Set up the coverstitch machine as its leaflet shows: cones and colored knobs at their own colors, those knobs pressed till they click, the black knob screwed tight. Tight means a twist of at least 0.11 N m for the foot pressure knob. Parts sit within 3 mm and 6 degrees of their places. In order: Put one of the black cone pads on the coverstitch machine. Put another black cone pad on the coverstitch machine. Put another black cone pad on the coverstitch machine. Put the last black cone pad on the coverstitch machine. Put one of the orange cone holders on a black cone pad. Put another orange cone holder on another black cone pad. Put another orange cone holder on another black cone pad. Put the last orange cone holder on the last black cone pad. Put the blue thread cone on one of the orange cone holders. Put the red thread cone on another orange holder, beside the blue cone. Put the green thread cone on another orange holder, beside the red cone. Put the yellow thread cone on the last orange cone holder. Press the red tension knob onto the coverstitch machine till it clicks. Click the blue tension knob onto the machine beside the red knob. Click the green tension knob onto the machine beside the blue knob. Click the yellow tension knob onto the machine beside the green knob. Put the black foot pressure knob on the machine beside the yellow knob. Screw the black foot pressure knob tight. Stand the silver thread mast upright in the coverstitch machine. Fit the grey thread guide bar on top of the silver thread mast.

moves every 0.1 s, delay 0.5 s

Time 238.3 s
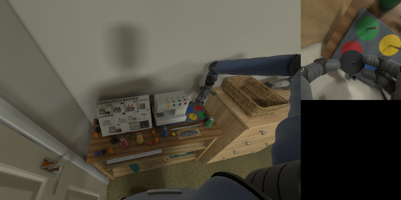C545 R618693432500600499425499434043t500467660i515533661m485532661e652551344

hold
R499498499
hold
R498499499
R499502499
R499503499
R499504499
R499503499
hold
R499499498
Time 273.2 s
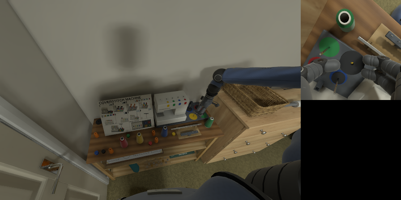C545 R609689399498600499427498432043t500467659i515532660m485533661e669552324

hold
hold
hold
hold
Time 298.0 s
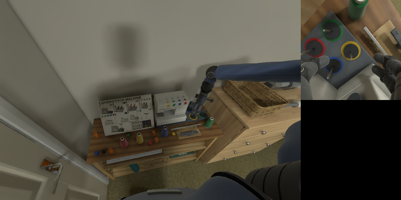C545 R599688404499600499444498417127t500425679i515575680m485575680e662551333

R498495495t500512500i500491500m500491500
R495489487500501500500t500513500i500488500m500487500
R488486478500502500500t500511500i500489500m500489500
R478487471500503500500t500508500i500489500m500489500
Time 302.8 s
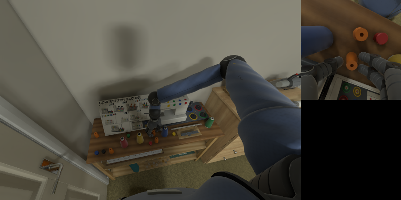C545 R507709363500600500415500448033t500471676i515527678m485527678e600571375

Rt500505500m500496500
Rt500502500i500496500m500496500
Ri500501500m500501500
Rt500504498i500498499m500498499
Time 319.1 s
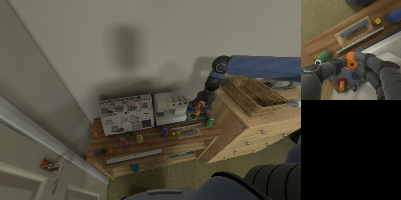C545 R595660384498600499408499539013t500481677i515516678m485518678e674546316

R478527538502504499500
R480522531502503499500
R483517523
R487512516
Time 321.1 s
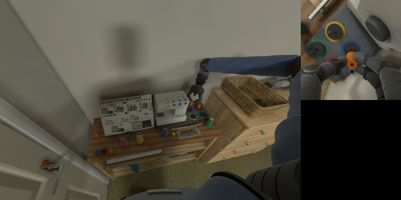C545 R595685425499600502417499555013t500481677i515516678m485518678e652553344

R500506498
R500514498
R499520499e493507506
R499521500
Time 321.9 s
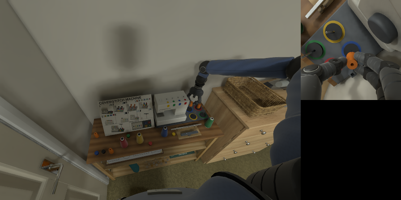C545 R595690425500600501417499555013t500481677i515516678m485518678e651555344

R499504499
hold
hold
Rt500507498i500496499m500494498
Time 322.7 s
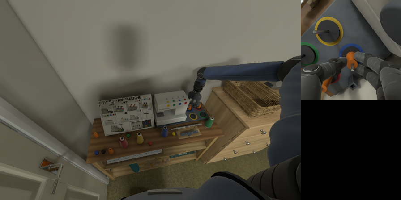C545 R595701425499600502417499555013t500481676i515516678m485518678e648559347

Rt500496500i500504500m500504500
Rt500492500i500510500m500508500
Rt500494500i500508500m500505500
Rm500503500
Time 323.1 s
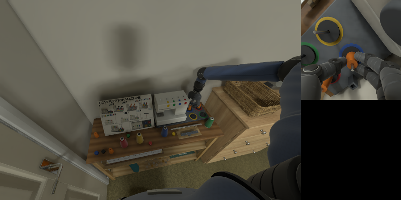C545 R595701425499600502417499555017t500479677i515518678m485520678e648559347

hold
R499497498
R499488498
R500476498
R501463497
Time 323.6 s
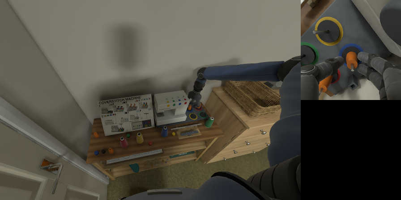C545 R595701425499600502417499555032t500472677i515526678m485527678e648559347

R502455492e511481491
R510458478499499500500
R518466463499498501500
R524471451499498502500
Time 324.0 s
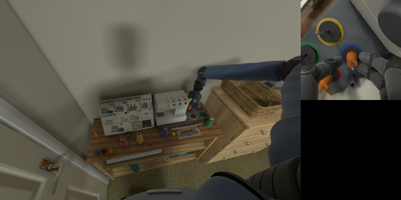C545 R595698425499600502417499555033t500471677i515527678m485527678e649559346

R522472445499497501500
R511476441499496500500e531497456
R494480441499495500500e524497464
R475487444499495499500e513499480
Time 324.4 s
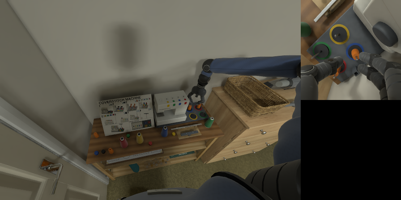C545 R598682419499600502416498555033t500471677i515528678m485527678e656551340

R460493449498495499500e501501498
R449499458498495499500e491500515
R444503464499495500500e486500523
R441504467499494500500e480500531
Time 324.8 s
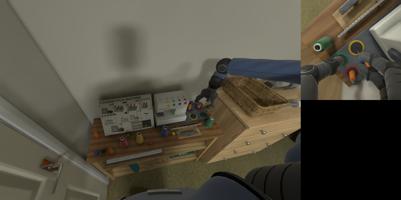C545 R603670393497600503413496550033t500471677i515528678m485527678e673549316

R441505467499494501500e476500534
R440504468499494501500e472501537
R440504469499494501500e467502540
R440505469499494500500e460505544
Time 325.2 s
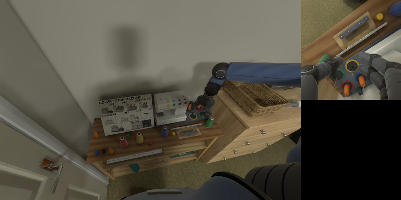C545 R585669375499600502410498543033t500471677i515527678m485527678e671549320

R440504469499494500500e455503545
R440504470499493500500e449506545
R440504471500493501500e446507543
R441505473500494501500e442508541
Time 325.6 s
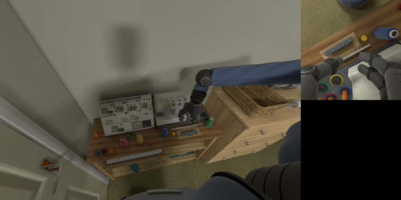C545 R563671364499600502407498536033t500471677i515528678m485527678e662548333

R441503476499494501500
R441505478499494500500
R440504481500494500500e434510531
R438505483500495500500e431509527
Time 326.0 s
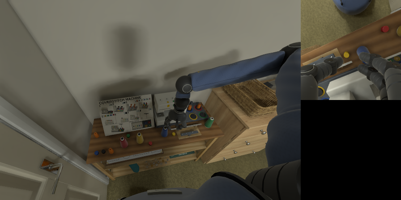C545 R538673351499600501404499527033t500471677i515528678m485527678e641549354

R437505485500495501500e430509520
R436505485500494501500e431509516
R435504487500494500500
R435505488500495500500
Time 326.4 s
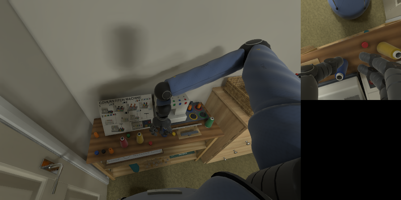C545 R513676342499600500402499518033t500471677i515528678m485527678e612553371

R435505489500495500500e435510504
R436505489500495501500e438508500
R437505489500496501500e441507497
R442505489500497501500e439490494
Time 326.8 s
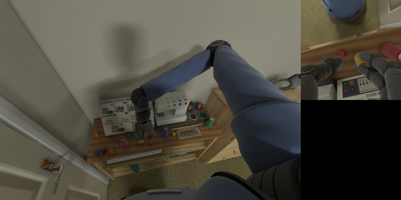C545 R486679336500600500401499510033t500471677i515527678m485527678e579557381

R446505490501497500500e441487492
R452503492501497500500e454495492
R459503493500498501500e466504492
R469503495500499501500e474504493
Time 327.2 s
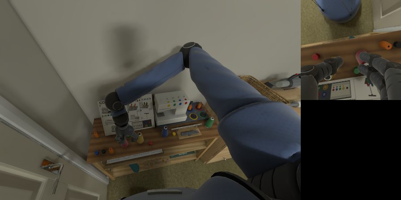C545 R456682331500600499400500503033t500471677i515528678m485527678e542561383

R476501496501499501500
R485500497
hold
hold
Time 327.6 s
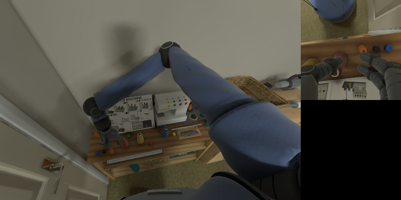C545 R436685328501600500400501499033t500471677i515527678m485527678e520558379

hold
hold
hold
R500500499
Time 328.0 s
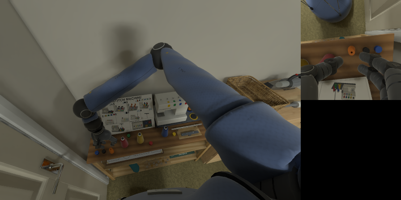C545 R429685327500600500400500498033t500471677i515528678m485527678e513558377

hold
hold
hold
R499508499
R499516500
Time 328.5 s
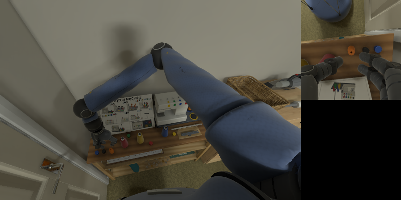C545 R429685327500600500400500498033t500471677i515527678m485527678e514558377

R499524500
R499528500
R499529499
R499528499500500500500e500519498
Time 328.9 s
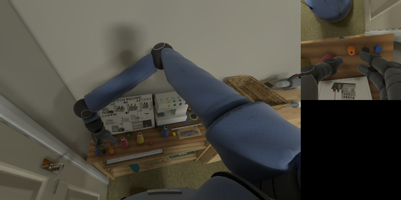C545 R429685327500600500400500498033t500471677i515528678m485527678e514558377

R500525499e500516498
R500522499e498515497
R499517499
R499512499
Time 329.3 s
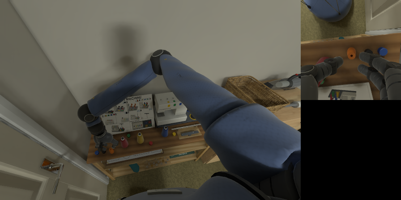C545 R429696328500600500400500498033t500471677i515527678m485527678e513566376

R500506499
hold
hold
hold
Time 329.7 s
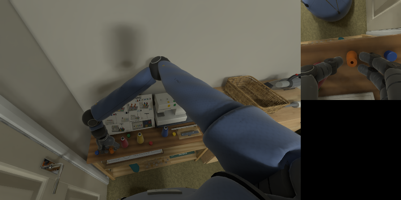C545 R429708328500600500400500498033t500471677i515527678m485527678e512574375

Rt500505500i500495500m500495500
hold
Rt500505500i500495500m500495500
Rt500505500i500495500m500495500
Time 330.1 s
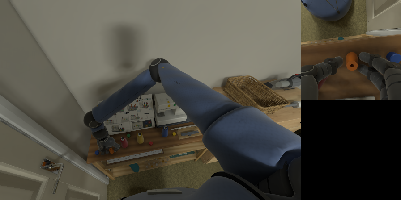C545 R429710328500600500400500498033t500471677i515527678m485527678e512576375

Rt500505500i500495500m500495500
Rt500505500i500495500m500495500
Rt500500499i500499500m500499500
Rt500504498i500498499m500497499
Rt500508497i500495498m500495498
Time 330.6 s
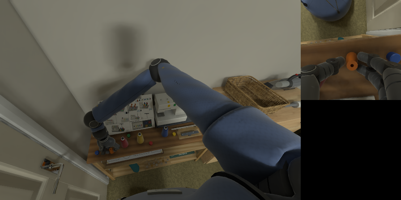C545 R429710328500600500400500498023t500477677i515522678m485522678e512576375

Rt500511496i500493497m500492497
hold
hold
R499495498t500509497i500493498
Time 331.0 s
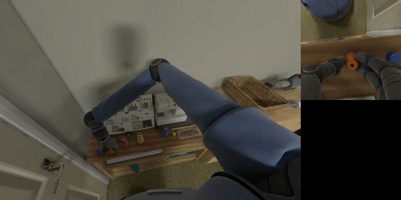C545 R429710328500600500400500498018t500479677i515519678m485520679e512575375

R499488498
R500478499
R502467499
R508458497e510470507
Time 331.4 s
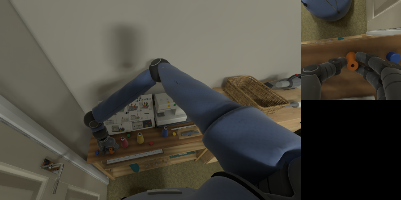C545 R429710328500600500400500498015t500481676i515519678m485519678e512575375

R517450495500499500500e515462508
R530451495
R544460496499499499500
R556473499499499499500
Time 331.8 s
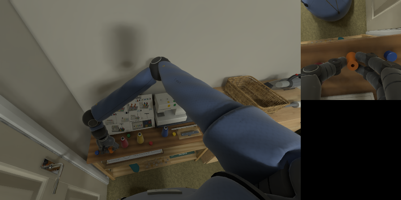C545 R429705327500600500400500498015t500481676i515519678m485519678e513573375

R561485502499499499500e557487510
R564493503500499499500e558491508
R564498504500499499500e562496505
R564501503499498499500e566498502
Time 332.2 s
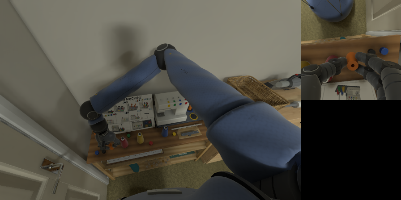C545 R439683326499600501400499497015t500481676i515519678m485519678e525555380

R563502504e568499499
R563502504500499499500e569499495
R564501504500498499500e572499491
R563501505e575499486
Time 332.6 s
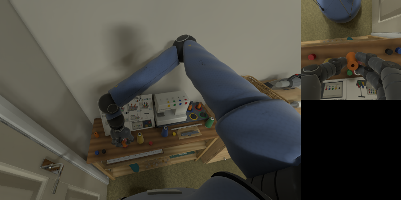C545 R461678327499600500400499495015t500481676i515519678m485519678e542551383

R561501506500499499500e577500481
R559501508500499499500e577500476
R557501511500498499500e576497471
R555501516500498499500e575498466
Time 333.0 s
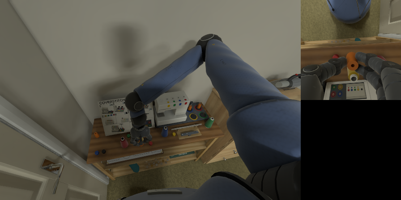C545 R492679329499600500400499493015t500481676i515519678m485519678e579551382

R554500520e572497462
R553501523500499499500e570496457
R552501528501498499500e566497454
R552500532501498499500e558499454
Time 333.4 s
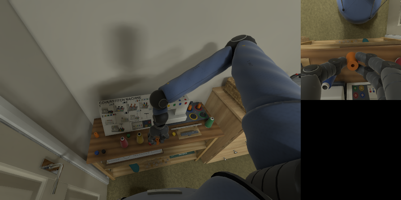C545 R515679332499600500400499491015t500481676i515519678m485519678e603550375

R551500537e550498456
R549501539500499499500e543498459
R548500541500498499500e536499463
R548500541501498499500e528500468
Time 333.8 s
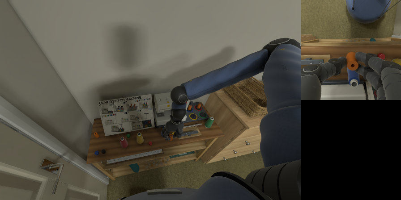C545 R538680340500600499401500488015t500481676i515519678m485519678e633548359

R547500540e525499471
R546500539501499499500e521510474
R546499539501498499500
R548501539
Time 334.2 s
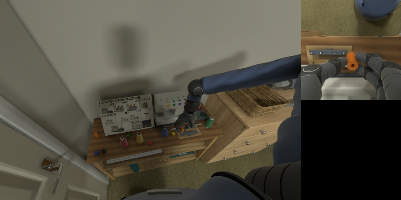C545 R560681356500600499401500486015t500481676i515519678m485519678e655547341

R548499541501499499500
R547500540
R545500538501499499500e502500497
R542500536e500497501
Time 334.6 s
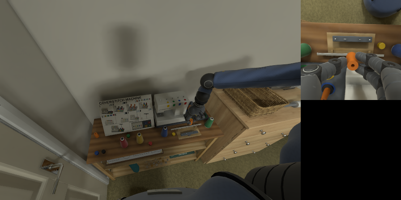C545 R581682374500600499401500484015t500481676i515519678m485519678e665548328

R536499531501499499500
R530499525
R523500519
R516499514
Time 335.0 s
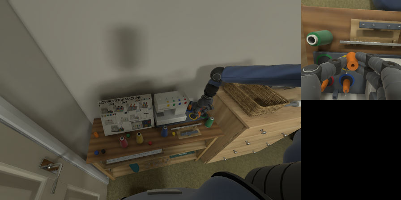C545 R604682393500600499402500482015t500481676i515519678m485519678e670550322

R508498507
R502498502
hold
hold
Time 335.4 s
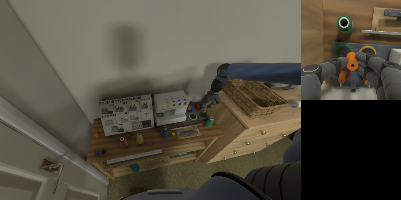C545 R619684406500600499402500480015t500481676i515519678m485519678e669550323

hold
hold
R499498498
hold
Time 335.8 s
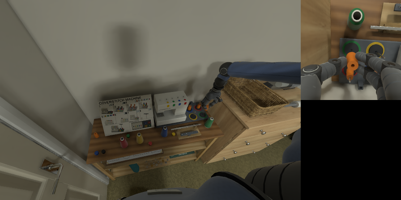C545 R623684409500600499402500480015t500481676i515519678m485519678e669550324

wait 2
R499498499500500501500
R500500499500500503500
R501502499500500503500
R501503499
R499503499
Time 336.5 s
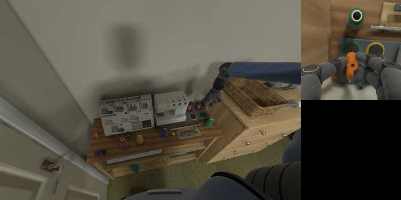C545 R623684409500600500402500480015t500481676i515519678m485519678e669551323

R498504499
R498504499
R499503499
R500502499
